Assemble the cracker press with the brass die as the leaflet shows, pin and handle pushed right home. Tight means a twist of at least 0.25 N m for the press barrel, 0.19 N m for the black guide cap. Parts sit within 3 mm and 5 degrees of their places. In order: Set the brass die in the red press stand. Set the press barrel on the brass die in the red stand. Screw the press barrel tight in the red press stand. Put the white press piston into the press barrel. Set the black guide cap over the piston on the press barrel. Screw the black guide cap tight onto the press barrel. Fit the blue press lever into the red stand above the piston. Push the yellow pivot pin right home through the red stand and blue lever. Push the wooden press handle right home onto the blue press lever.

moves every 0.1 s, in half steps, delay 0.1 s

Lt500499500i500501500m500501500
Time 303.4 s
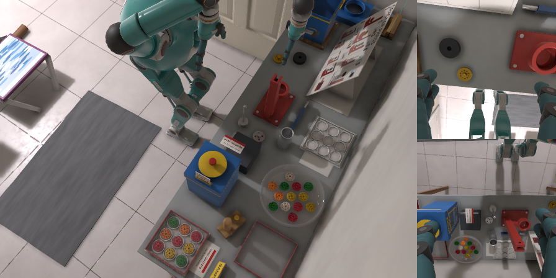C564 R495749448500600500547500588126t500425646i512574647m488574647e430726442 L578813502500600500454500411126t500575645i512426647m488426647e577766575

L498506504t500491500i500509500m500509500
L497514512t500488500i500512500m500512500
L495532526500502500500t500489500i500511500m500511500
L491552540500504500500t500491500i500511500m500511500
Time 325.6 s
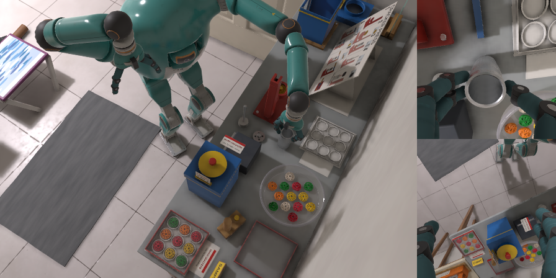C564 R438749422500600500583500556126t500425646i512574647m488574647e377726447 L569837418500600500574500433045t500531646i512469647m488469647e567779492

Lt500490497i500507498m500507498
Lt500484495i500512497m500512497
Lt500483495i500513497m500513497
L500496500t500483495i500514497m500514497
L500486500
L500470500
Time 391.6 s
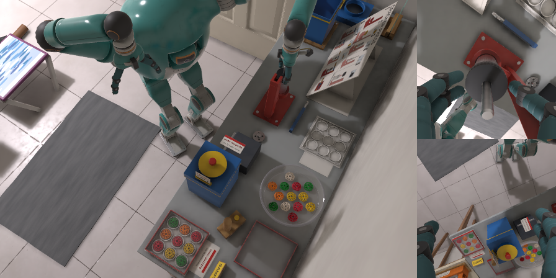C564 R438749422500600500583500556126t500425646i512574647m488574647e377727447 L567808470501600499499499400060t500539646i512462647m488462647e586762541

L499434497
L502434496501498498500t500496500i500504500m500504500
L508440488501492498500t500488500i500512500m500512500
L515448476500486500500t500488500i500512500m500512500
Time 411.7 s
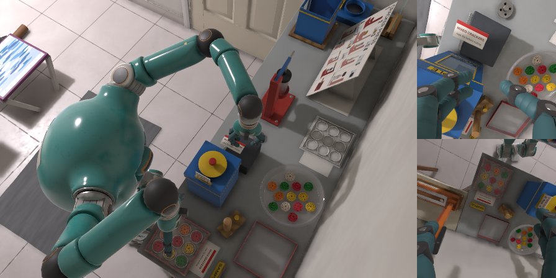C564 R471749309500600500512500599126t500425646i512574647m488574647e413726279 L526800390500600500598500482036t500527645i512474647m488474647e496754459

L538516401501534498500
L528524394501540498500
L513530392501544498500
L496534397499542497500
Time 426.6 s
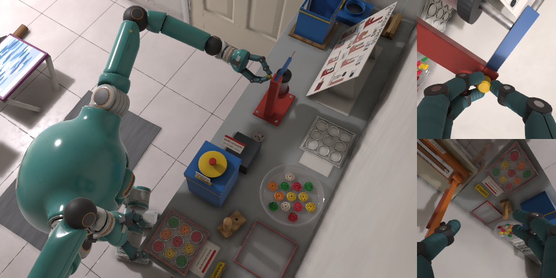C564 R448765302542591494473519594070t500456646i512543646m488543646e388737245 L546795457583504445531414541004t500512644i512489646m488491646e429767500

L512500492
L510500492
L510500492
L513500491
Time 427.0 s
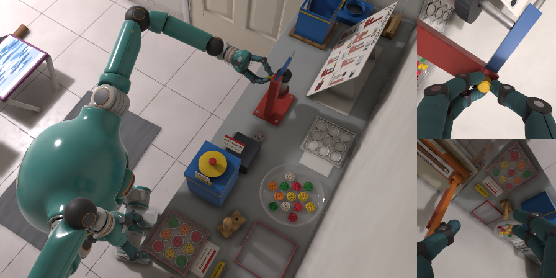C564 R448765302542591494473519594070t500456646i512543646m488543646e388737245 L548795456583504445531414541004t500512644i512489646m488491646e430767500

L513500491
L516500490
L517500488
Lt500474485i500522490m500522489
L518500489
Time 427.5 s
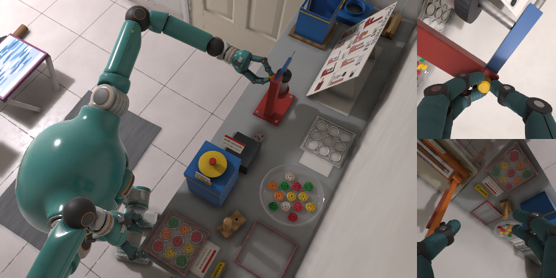C564 R448765302542591494473519594070t500456646i512543646m488543646e388737245 L548795456583504445531414541004t500511644i512489645m488491646e431767499

L505502498
L503500497
hold
hold
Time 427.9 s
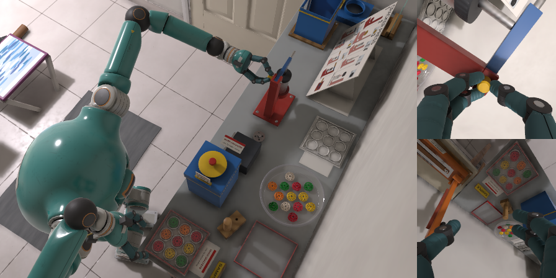C564 R448765302542591494473519595070t500456646i512543646m488543646e388737245 L548795456583504445531414541004t500511644i512489646m488491646e431767500

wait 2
L504500495
L502500496t500480489i500517492m500517492
Lt500493497i500506498m500506498
Lt500501500i500499500m500499500
Lt500502500i500498500m500498500
Lt500503500i500497500m500497500
Lt500503500i500496500m500496500
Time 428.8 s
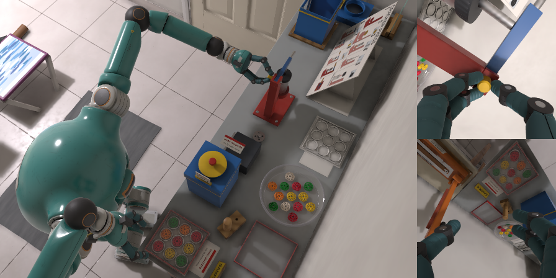C564 R448765302542591494473519594070t500456646i512543646m488543646e388737245 L548795456583504445531414541008t500513644i512488646m488489646e430767500

Lt500509501i500492500m500489500
Lt500511501i500491500m500488500
Lt500511501i500494500m500492500
Lt500503501m500497501
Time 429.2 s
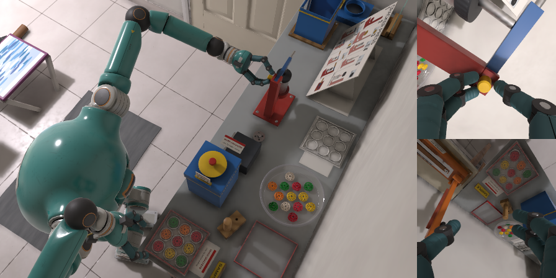C564 R448765302542591494473519594070t500456646i512543646m488543646e388737245 L548794456583504445531414540019t500518644i512482646m488483646e431767500

hold
Lm500501500
Lt500498500
Lt500499500
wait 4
L499500502
hold
hold
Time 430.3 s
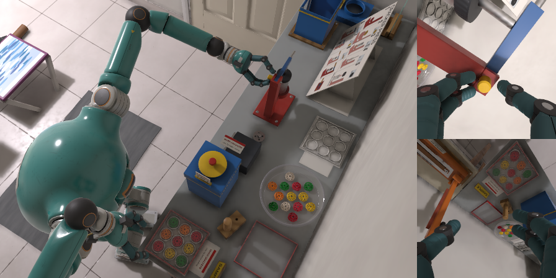C564 R448765302542591494473519594070t500456646i512543646m488543646e388737245 L548794456583504445531414540028t500523645i512478646m488478646e431767500

hold
L489500506
L476500515
L456500524
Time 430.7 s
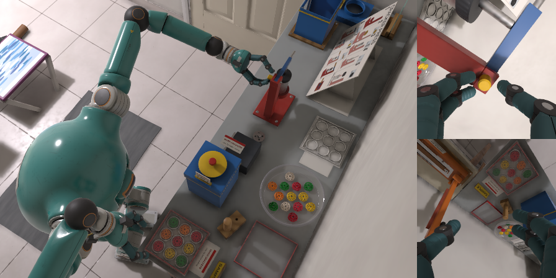C564 R449765302542591494473519594070t500456646i512543646m488543646e388737245 L547794456583504445531414540028t500523645i512478646m488478646e430767500

L445500526
L461500518e460500506
Le489490500
L501502498
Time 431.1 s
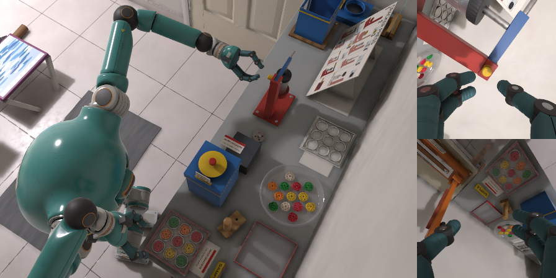C564 R448765302542591494473519594070t500456646i512543646m488543646e388737245 L538794461583504445531414540028t500523645i512478646m488478646e419769502

Le506486496
hold
Le506488496
L500500500
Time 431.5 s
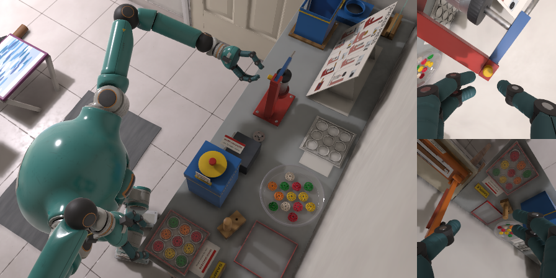C564 R448765302542591494473519594070t500456646i512543646m488543646e388737245 L538794461583504445531414540028t500523645i512478646m488478646e420766502

Le506488496
hold
Le506490496
hold
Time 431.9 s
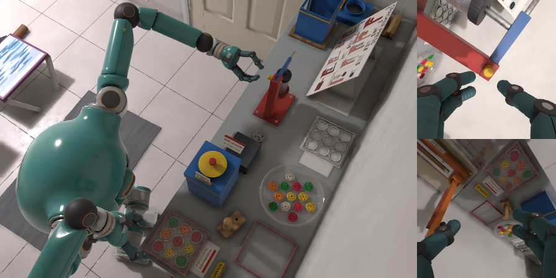C564 R448765302542591494473519594070t500456646i512543646m488543646e388737245 L538795461583504445531414540028t500523645i512478646m488478646e421764501

Le504488495
L494498499t500505500i500495500m500494500
L469502491t500510500i500490500m500490500
L450498475500500500500
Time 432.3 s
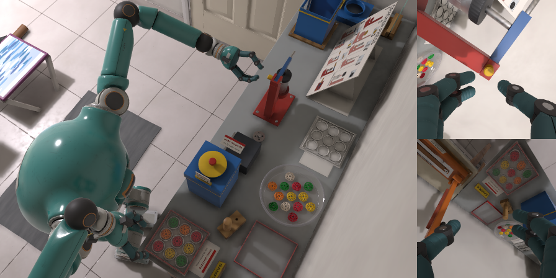C564 R449765302542591494473519594070t500456646i512543646m488543646e388737245 L537795461583504445531414540032t500525646i512476646m488476646e421762500

L448496450506500507500
L455494425512500512500
L464494399520502520500
L474494383525504527500
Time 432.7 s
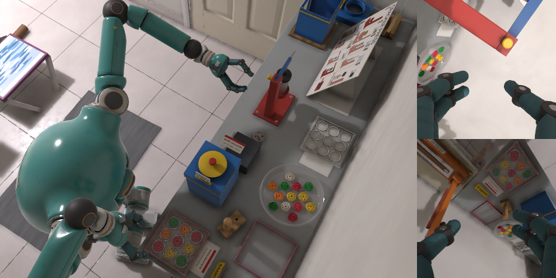C564 R448765302542591494473519594070t500456646i512543646m488543646e388737245 L526794448583513446536414535048t500533646i512468646m488468647e413758500

L478494378530504531500e532522506
L482494378534504533500e569526503
L484494374536506536500
L486496375537506539500
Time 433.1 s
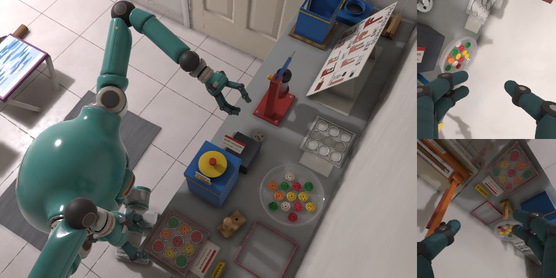C564 R448765302542591494473519594070t500456646i512543646m488543646e388737245 L522793425576539449554417517048t500533646i512468646m488468646e419761500

L487494378539506540500
L485494377539506540500e677496404
L484494374538508541500e664476370
L486494375538508541500e640466346
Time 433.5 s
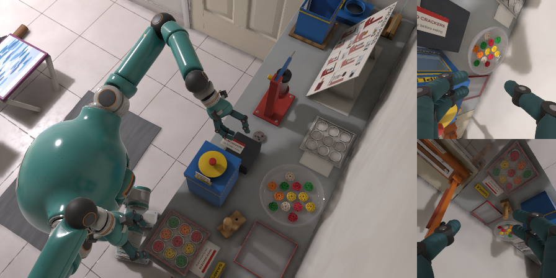C564 R449765302542591493473519594070t500456646i512543646m488543646e388737245 L518793398558572461576435493048t500533646i512468646m488468646e455763487

L486496375537510541500e612466333
L486496371535510540500e587470322
L485502373531510538500e559476320
L485508373528510535500e535482319
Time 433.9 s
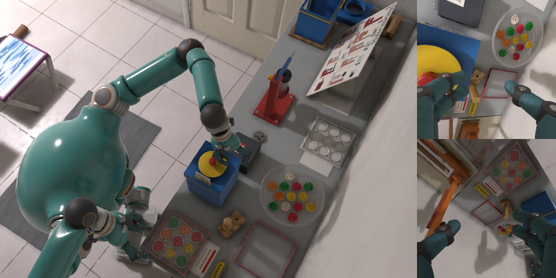C564 R448765302542591493473519594070t500456646i512543646m488543646e388737245 L515791371529594480590466474048t500533646i512468646m488468646e480756452

L486518375524508530500
L487536382519506526500
L488558400511504518500e495526375
L490574419505502509500e493530413
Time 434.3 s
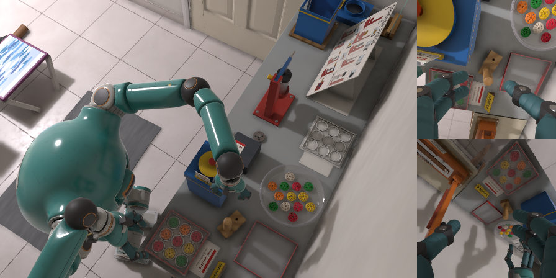C564 R448765302542591493473519594070t500456646i512543646m488543646e388737245 L511798341502600499593498463048t500533646i512468646m488468646e485756414

L495582447e500534456
L498580471
L499562488
L500540496
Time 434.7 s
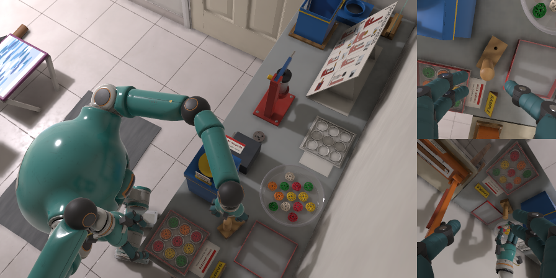C564 R448765302542591494473519594070t500456646i512543646m488543646e388737245 L509815331500600500593500463048t500533646i512468646m488468646e484763401

L500518500
hold
hold
hold
hold
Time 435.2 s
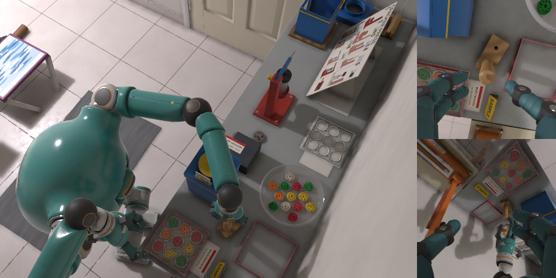C564 R448765302542591494473519594070t500456646i512543646m488543646e388737245 L509818331500600500593500463048t500533646i512468646m488468646e485766401

L502512496
L502528495t500496500i500504500m500504500
L502550495t500495500m500505500
L502564495i500504500
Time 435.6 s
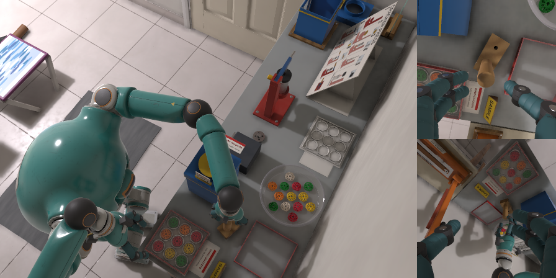C564 R448765302542591494473519594070t500456646i512543646m488543646e388737245 L510823330500600500593500463045t500532646i512469646m488470647e485768400

L499572497i500501500m500502500e506532496
L500570500t500493498i500505499m500505499e505528498
L500566500t500499500i500502500m500501500
L500560500t500497500i500503500m500503500
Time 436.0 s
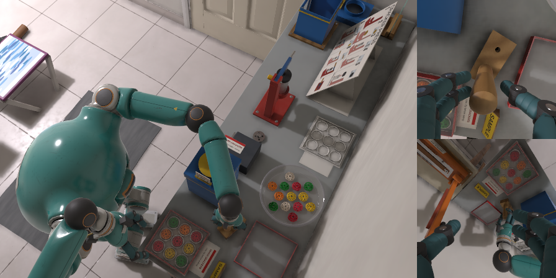C564 R448765302542591494473519594070t500456646i512543646m488543646e388737245 L510838330500600500593500463035t500526645i512473646m488474646e486775400

L500544500t500497501i500504501m500504501
L498530499
L500516500t500495500i500504500m500505500
Lt500495500i500505500m500506500
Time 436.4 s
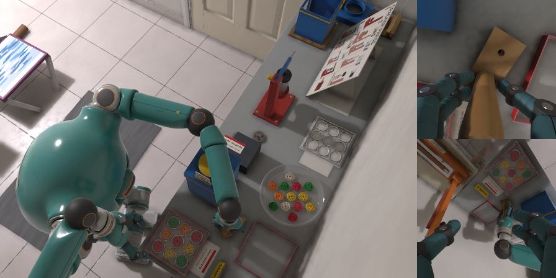C564 R448765302542591494473519594070t500456646i512543646m488543646e388737245 L510847330500600500593500463029t500523646i512476647m488478647e487780400

Lt500495500i500505500m500506500
Lt500495500i500505500m500505500
Lt500501500i500505500m500500499
Lt500497499i500502500m500504499
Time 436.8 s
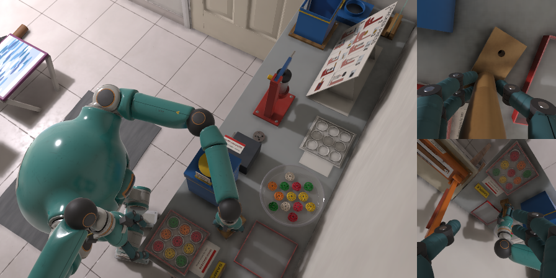C564 R448765302542591494473519594070t500456646i512543646m488543646e388737245 L510847330500600500593500463021t500519646i512481647m488481647e487781400

Lt500490496i500506498m500509497
L500500500t500486495i500508497m500511497
hold
Li500508497
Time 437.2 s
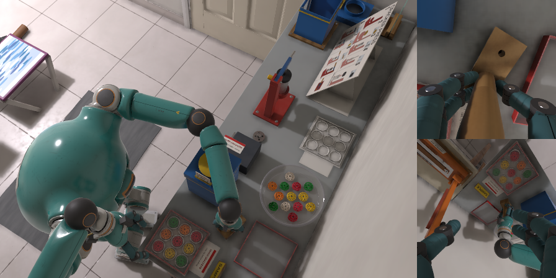C564 R448765302542591494473519594070t500456646i512543646m488543646e388737245 L510847330500600500593500463019t500518645i512482647m488482647e487781400

L500498500
L500488500
L500472500
L500454500
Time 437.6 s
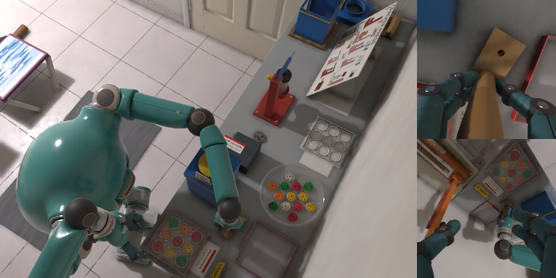C564 R449765302542591494473519594070t500456646i512543646m488543646e388737245 L510846330500600500593500463019t500518645i512482647m488482647e487780400

L500438500500496500500
L500422504492482503500e501458518
L500410511482466510500e504456544
L499402522476452515500e507460567
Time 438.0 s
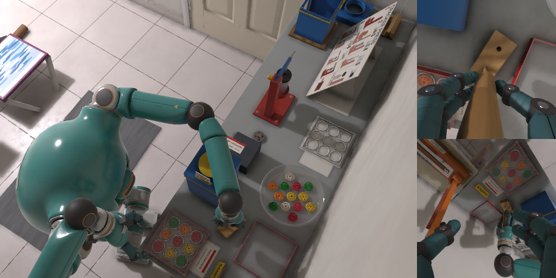C564 R448765302542591494473519595070t500456646i512543646m488543646e388737245 L510833330499600497595500468019t500518645i512482647m488482647e487774402

L499402532471444520500e508470585
L498406543471440524500e505478596
L495420550472442527500t500487495i500510496m500511496e501488601
L494432557474442532500t500485494i500511496m500512496e496496601
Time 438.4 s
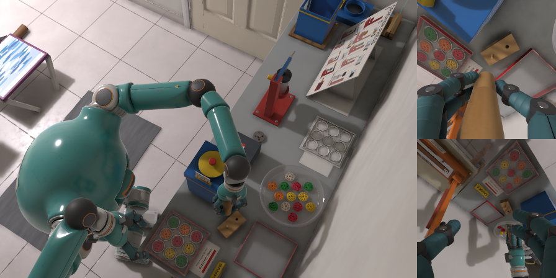C564 R448765302542591494473519594070t500456646i512543646m488543646e388737245 L509809338490595472598514512019t500518645i512482647m488482647e488766419

L494440561475444537500t500484493i500512495m500514495e490498601
L494448563476446539500t500486495i500510497m500511496
L493456569478448543500t500489496i500508497m500509497
L492466571480452546500t500488495m500510496
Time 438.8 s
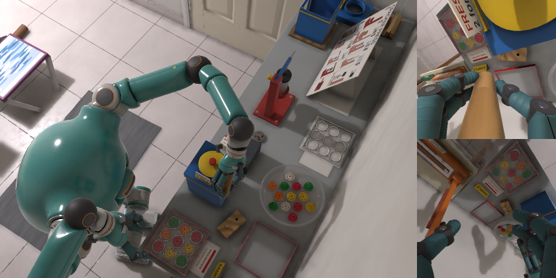C564 R448765302542591494473519594070t500456646i512543646m488543646e388737245 L508797349483585451582540541018t500518645i512482646m488483647e486766442

L494466572480454550500t500489496m500509497
L494470572481456553500e460516589
L493472574483460554500e457512581
L492472576484462556500e451518579
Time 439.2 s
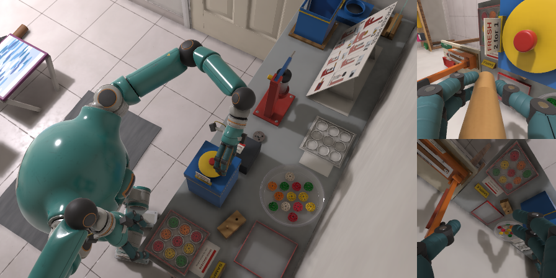C564 R449765302542591494473519595070t500456646i512543646m488543646e388737245 L506789366474566429537575556018t500518645i512482646m488483647e479770462

L491472575483466558500e454522567
L492472577483470562500e455534561
L493474578485474563500e458548554
L493474580487478564500t500487495m500510497e459548547
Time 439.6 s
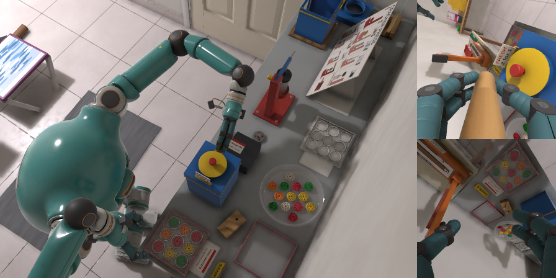C564 R448765302542591494473519594070t500456646i512543646m488543646e388737245 L504782383469542415486586548018t500518645i512482646m488483647e469775478

L491472584486480566500t500486495i500510497m500511497e459552543
L489468583487486562500t500484494i500511497m500512496e463568534
L490474581488490556500t500484493i500512496m500513495e476580520
L493484580490494552500e476580514
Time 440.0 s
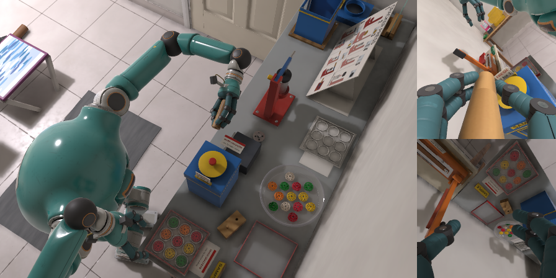C564 R448765302542591494473519594070t500456646i512543646m488543646e388737245 L502776399467521408445575537018t500518645i512482646m488483647e460787488

L492494582489496548500e476576509
L493508565492498538500e478564505
L495520535496500524500e484546502
L499520513497502512500t500487495i500510496m500511496
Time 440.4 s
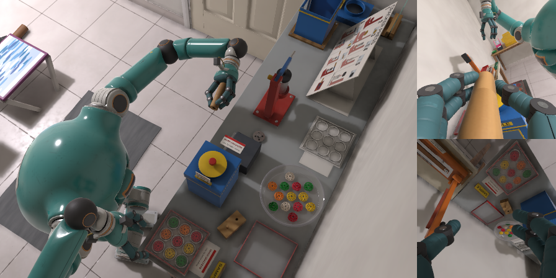C564 R448765302542591494473519594070t500456646i512543646m488543646e388737245 L500775416467501406420552529018t500517645i512482646m488483647e454803491

Lt500489496i500508497m500510497
L500502500
hold
hold
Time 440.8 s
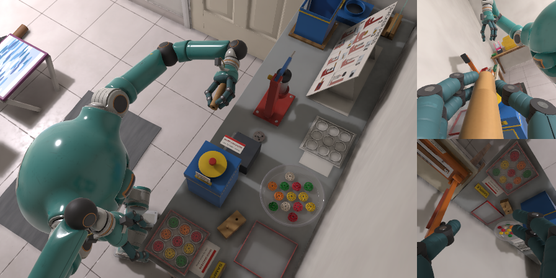C564 R448765302542591494473519594070t500456646i512543646m488543646e388737245 L499777417466499406418550529018t500518645i512482646m488482647e453806491

hold
B501503500
B502506499
B503510497
B504513496
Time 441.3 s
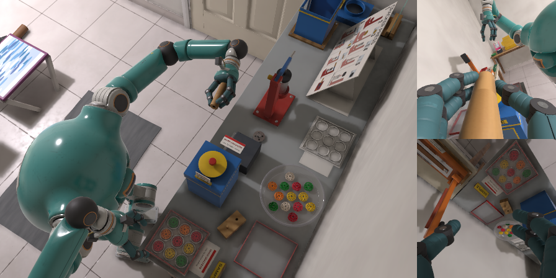C564 R449765303542591494474519595070t500456646i512543646m488543646e388737246 L500776418466499406419550529018t500518645i512482646m488482647e454806492

B505516496
B506518496
B507521494
B508524493
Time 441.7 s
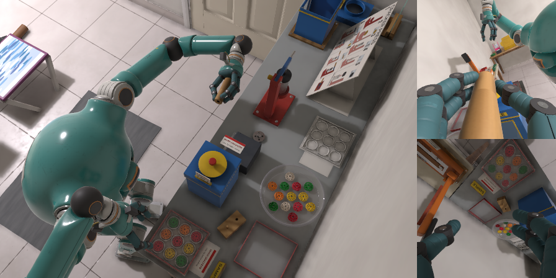C564 R451765308542591493475519595070t500456646i512543646m488543646e390737253 L503776423465499406419550530018t500518645i512482646m488482647e458806497

B509526493
B509528493
B510531492
B511532491
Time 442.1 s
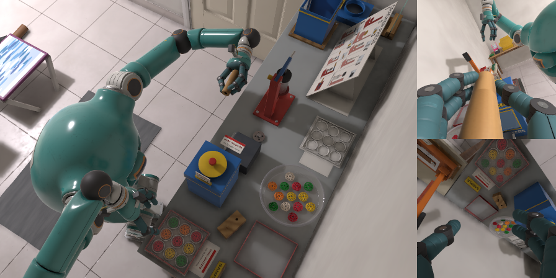C564 R456765319541591492477519595070t500456646i512543646m488543646e393737263 L511777432463499407420550532018t500518645i512482646m488482647e466806506

B512534491
B512536490
B512537490
B512537490
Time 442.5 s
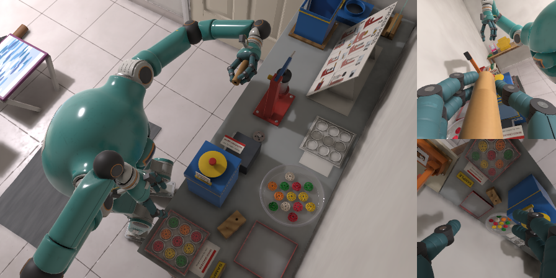C564 R461765331541591491480519596070t500456646i512543646m488543646e397737277 L520777443460499408421550534018t500518645i512482646m488482647e477806518

B513538490
B513539490
B513540489
B513539489
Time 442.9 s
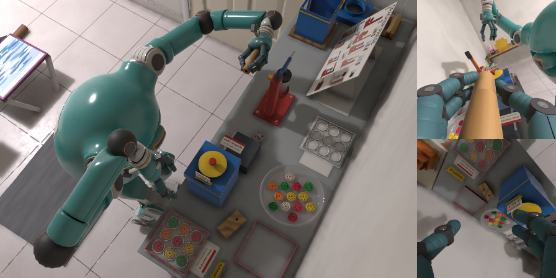C564 R468765345541591490483519597070t500456646i512543646m488543646e402737292 L530777454457500410422550537018t500518645i512482646m488482647e489806530

B513539490
B513538490
B513537490
B512536490
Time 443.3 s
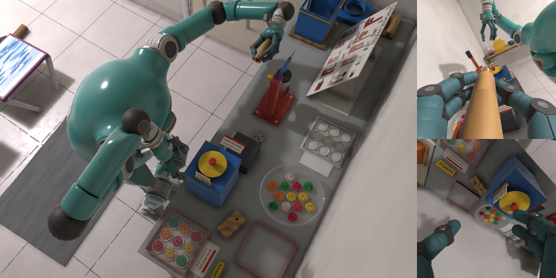C564 R474765356541591488485519597070t500456646i512543646m488543646e407737308 L539777464455499411423550539018t500518645i512482646m488482647e502806543

B512534491
B511532491
B510531492
B510529492
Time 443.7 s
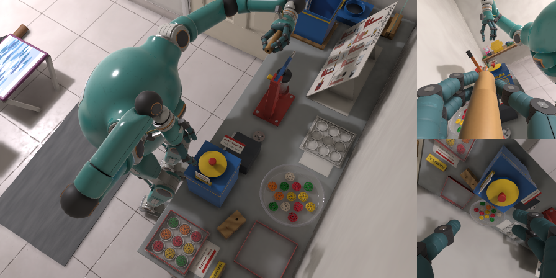C564 R482765369540591487489519598070t500456646i512543646m488543646e413737322 L550777475452499412424550541018t500518645i512482646m488482647e515806554

B509527493
B508525493
B507522494
B506519495
